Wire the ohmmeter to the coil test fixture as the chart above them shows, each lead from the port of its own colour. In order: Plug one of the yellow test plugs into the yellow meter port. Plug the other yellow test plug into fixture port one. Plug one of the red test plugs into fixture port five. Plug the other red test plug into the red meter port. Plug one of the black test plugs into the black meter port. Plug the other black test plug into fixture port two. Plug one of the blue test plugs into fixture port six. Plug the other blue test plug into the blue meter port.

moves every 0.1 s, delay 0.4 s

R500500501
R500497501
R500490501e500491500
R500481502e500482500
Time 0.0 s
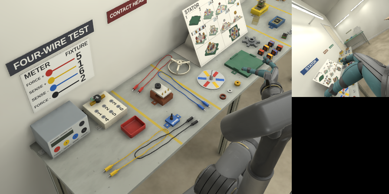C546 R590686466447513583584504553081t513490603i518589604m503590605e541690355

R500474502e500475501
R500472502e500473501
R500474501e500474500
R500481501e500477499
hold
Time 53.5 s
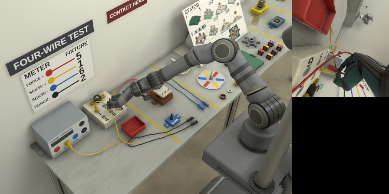C546 R458756488413541527465487407000t515530591i516545591m506536557e570692493

R501503500505501493500
R501504501
R500505501
R500506501
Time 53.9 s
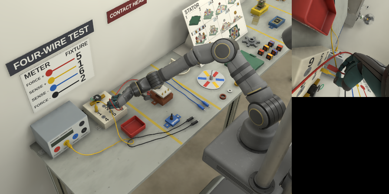C546 R458757488414543528465490407000t515530591i516545591m506536557e570692492

R500506500
R501505500
R501504500
hold
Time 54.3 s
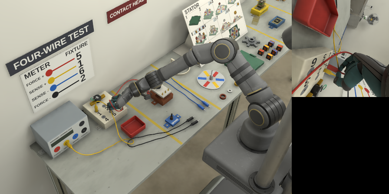C546 R458759488416546530464495407000t515530591i516545591m506536557e569691491

hold
hold
R500501501t501504499i501497499
R500503502t501506497i501495497
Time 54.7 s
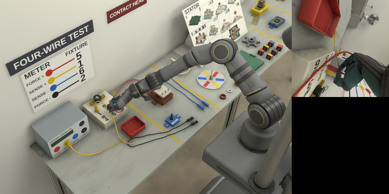C546 R458760488416546530464495407000t514530591i516545591m506536557e569692491

R500505502t502509496i502492496m500501498
R501506503t502510495i502491495m500500498
R501507503t502511494i501489493m500500498
R502508504t501512493i500488492m500500498
R502508503t502513493i503487492
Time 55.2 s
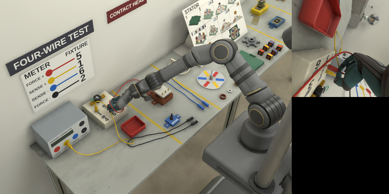C546 R458761488416546530464495407000t514531590i516545591m506537557e569692491

R502510503
R502511504m500501499
R503513504
R503512505
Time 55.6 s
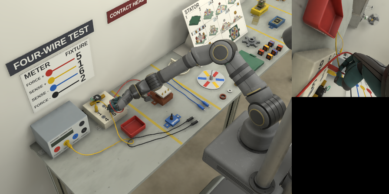C546 R458762488416545530464495407000t514531590i516545591m506537554e568693492

R503514505
R503516505
R502518505
R502520505
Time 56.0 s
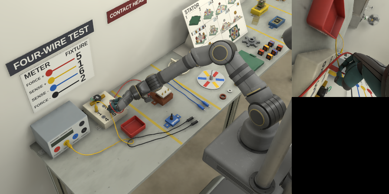C546 R458763489416545530464494407000t514532590i516546592m506538553e568694492

R499501502500500500500
hold
R499501502
R500501502500500500500
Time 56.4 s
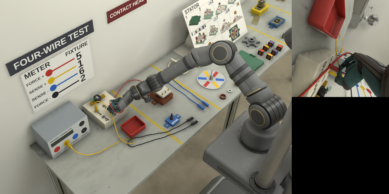C546 R458763489415544529464494407000t514533590i515547592m506538553e568695493

R500501502
hold
R500500501
hold
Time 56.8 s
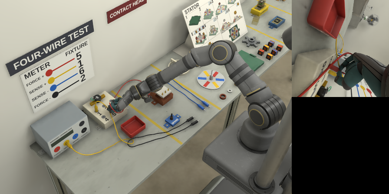C546 R458763489415545529464494407000t514533590i516546592m506538553e568694493

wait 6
Rt502513492i503486491
Rt502509494i502489493m500499501
Rt501501498i500498497m500499505
Rt501494500i499506499m499499508
R501500501t500493501i498508500m499500508
Rt500492501i499508500m500499503
Rt500496501i499504501m500500502
Rt500499500i500501500
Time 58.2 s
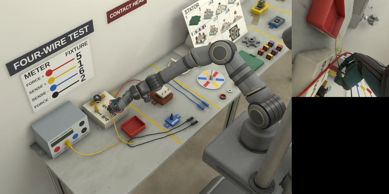C546 R458763489416545529464494407000t514532590i516546592m506537554e568694492

hold
R500499500
hold
R502497499
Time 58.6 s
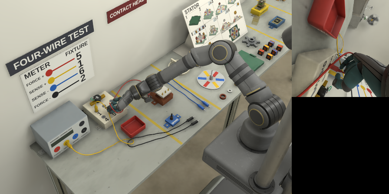C546 R458763489416545529464494407009t514524591i515555592m505536562e568694493

R506494499
R513486496
R521476492
R530464486
R537453480
R540445474
R540444472m500501501
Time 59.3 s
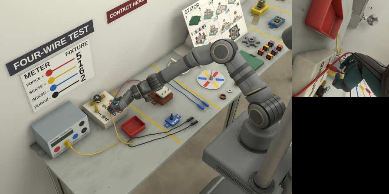C546 R460761488416545529464494407008t514525590i515554591m505536562e570692492

R531452477
R521461483
R511473491
R505484497
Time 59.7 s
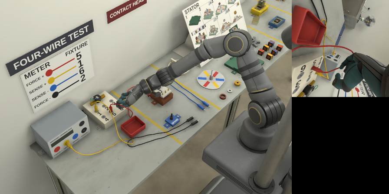C546 R470747483416545530464494407007t514525590i515554591m505536562e580678486

R502492499
hold
hold
R500499501
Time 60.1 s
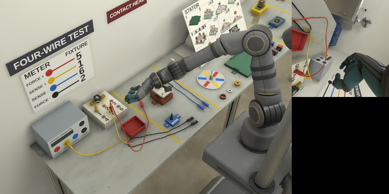C546 R479732476416545530464494407008t514525590i515554591m505537562e590666472

hold
hold
hold
hold
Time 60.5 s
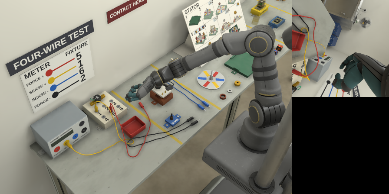C546 R479731476416545529464494407008t514525590i515554591m505537563e590666472

R500500502
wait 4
B500505500
B499517500
B499531500
B499544500
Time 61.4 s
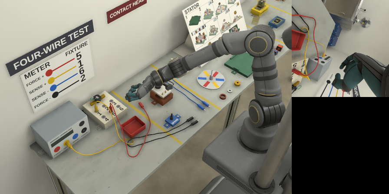C546 R479731476415545529464494407008t514525590i515554591m505537563e590666472

B498553500
B498559500
B498562500
B498561501
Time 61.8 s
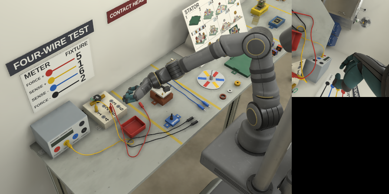C546 R473731470415545529464494407008t514525590i515554591m505537563e582666463

B498557501
B498549500
B498539500
B499526500
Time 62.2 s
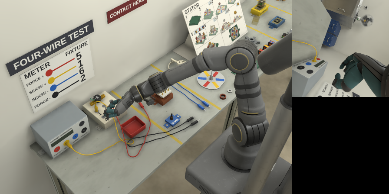C546 R456731451416545529464494407008t514525590i515554591m505537563e565666444

B500513500
hold
hold
hold
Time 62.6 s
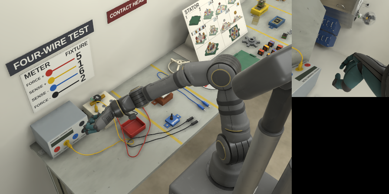C546 R443731437416545529464494407008t514525590i515554591m505537563e555666433

hold
hold
hold
R505501506500499500500
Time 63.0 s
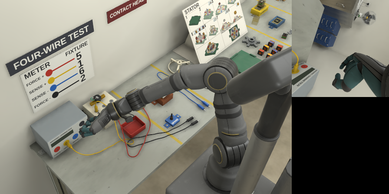C546 R441731435415545529464494407008t514525590i515554591m505537563e552666431

R511502513502497500500
R519507523507491499500
R526512531512484499500
R531518538517477497500
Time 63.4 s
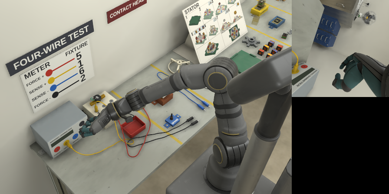C546 R441731435415545529465494407008t514525590i515554591m505537563e552666431

R535523542521472496500
R537526544524468493500
R538527545526465491500
R538527545527464488500
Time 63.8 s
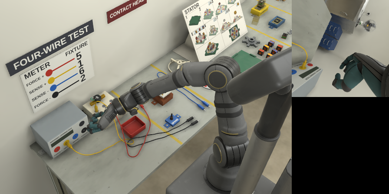C546 R447734442413543523476503403008t514525590i515554591m505537563e554666432

R536526544528464486500
R535524543528465485500
R533522542529465483500
R531519540529466482500
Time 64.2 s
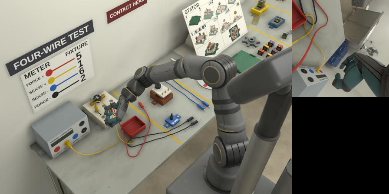C546 R459742456411545502513530406008t514525590i515554591m505537563e553670440

R529517538529467481500
R528516536530469480500
R527515535531470479500
R525514533532471478500
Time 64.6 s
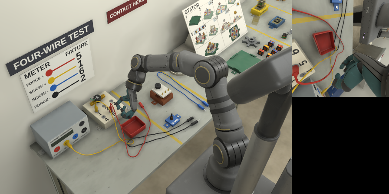C546 R473752471426565484559552438008t514525590i515554591m505537563e546676446

R524514531532471478500
R523516529533473478500e487497486
R522518527533474478500e488497486
R518520524532476480500
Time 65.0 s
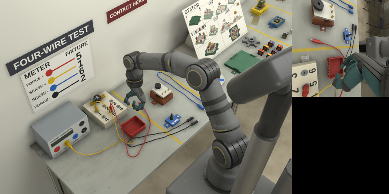C546 R482757482446583486583550477008t514525590i515554591m505537563e542678445

R514523520529478482500
R509525514524482486500
R506524509518487490500
R503519504512492494500
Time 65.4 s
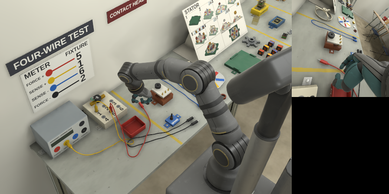C546 R492763493471595507594527520008t514525590i515554591m505537563e538677440

R501512502507495496500
R500506500
hold
hold
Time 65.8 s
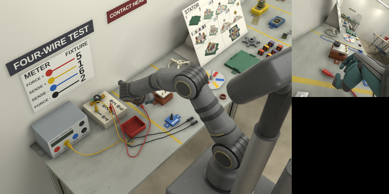C546 R495771498483594528591504542008t514525590i515554591m505537563e532678437

hold
hold
hold
R499505501
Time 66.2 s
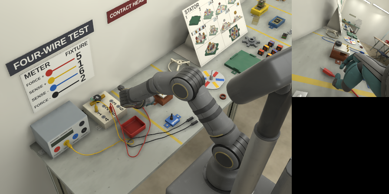C546 R495774499484594532589500545008t514525590i515554591m505537563e530680436

R499512503
R498519505
R498521506
R498517506500500501500
R498512504
hold
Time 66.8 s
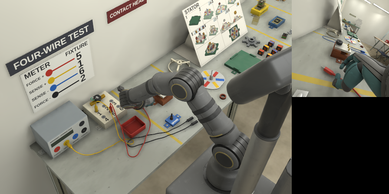C546 R495777499485594532589500545008t514525590i515554591m505537563e528682438

hold
hold
Rt500504500i500495500
hold
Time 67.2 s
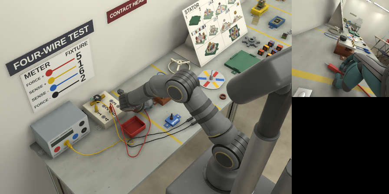C546 R494782501484594532589500545008t514525590i515554591m505537563e526685439

hold
Ri500495500
Ri501495500
Rt500502500i501495500
Rt500503500i501495500
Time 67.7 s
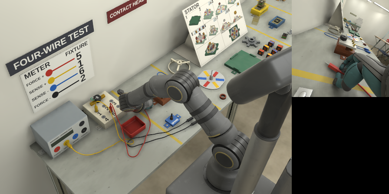C546 R494782501484593532589500545004t515527590i515551591m505537563e526685439

Rt500499500i500499500
Rt500502499i500498498m500500498
Rt500503498i500497497m500500497
Rt501505498i501496498
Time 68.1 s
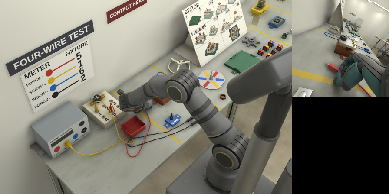C546 R494782501484593532589500545000t515529590i516546592m505537563e526685439

Rt500504499m500500497
R501499501t500502500i500498500
R501496501i500498499m500500497
R501491501
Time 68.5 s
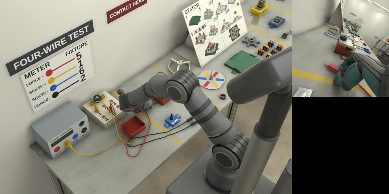C546 R494782501484593532589500545000t515529590i516545591m505537561e526685439

R500484501m500500499
R500476500
R500469500
R500468500
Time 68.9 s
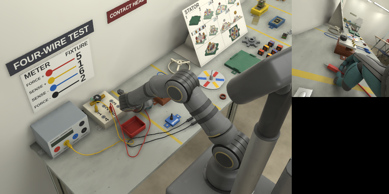C546 R494781501484593532589500545000t515529590i516545592m505537557e527684439

R501472500
R500481500
R500490500
hold
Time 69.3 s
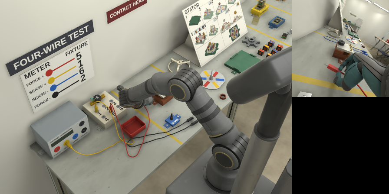C546 R494775501484593532589500545000t515529590i516545592m505537557e529681437

hold
hold
R499492500
R497481498
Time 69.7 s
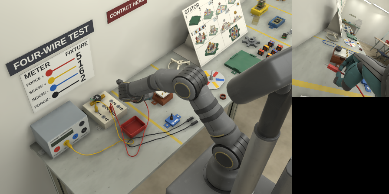C546 R494767501484593532589500545000t515529590i516545592m505537557e531678435

R492463494499500501500
R486448489498500501500
R478438483496500503500e514486489
R471434479494501504500
R464435474493501506500
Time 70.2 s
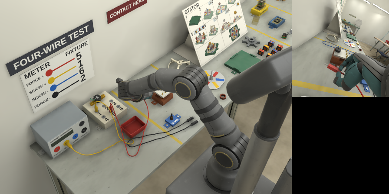C546 R494765500484593532589500545000t515529590i516545592m505537557e532677435

R458439469491501507500
R452446463491500509500t500503499i500497499
R448454459490500510500t500504498i500496498
R447465454490500512500t501504498m500500499
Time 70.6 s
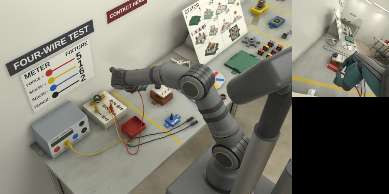C546 R487746495481594528589505545000t515529590i516545592m505537557e536672431

R446475449489499513500t501505498m500500498
R448487444489499514500i501496498
R450498441489498515500m500500498
R453510439490497516500
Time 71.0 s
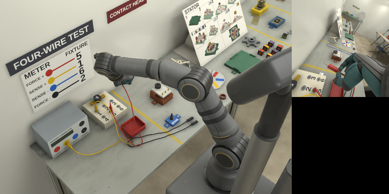C546 R469725482471594518588519542000t514530590i516545592m505537557e532674428

R457521438491497516500
R461532440492496516500
R465541442492496515500e498499494
R468550447492495515500
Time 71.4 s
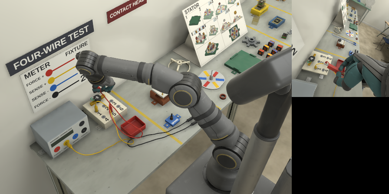C546 R453721465458591507584536540000t515530590i516545592m505537555e527677426

R471557452493495514500
R473565461494495513500
R474569470495496512500
R477569482495496510500
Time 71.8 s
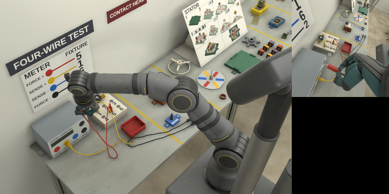C546 R439730444442582497574554539000t515530590i516545592m505537554e525677422

R479564493496497508500
R484553502497498506500
R488540506499498504500
R493525507
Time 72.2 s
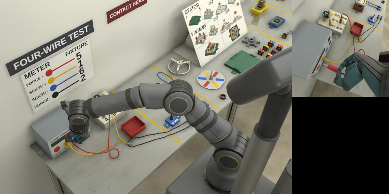C546 R428750429431572488563567539000t515530590i516545592m505537554e521681422

R497514505
R499506503t500502499i500497499m500500501
Rm500500502
hold
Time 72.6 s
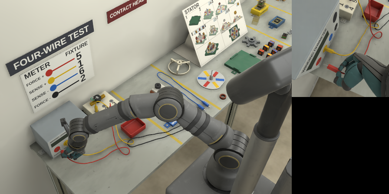C546 R421770427426565483556573538000t515530590i516545592m505537554e514690423

Rm500500502
hold
hold
R499499503500500501500
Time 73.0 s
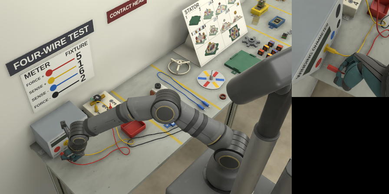C546 R421773428426565483556573538000t514530590i516545592m505537555e513691423

R497499505501500502500
R496499506
R495499506
R496499505
R496499505
R497499505
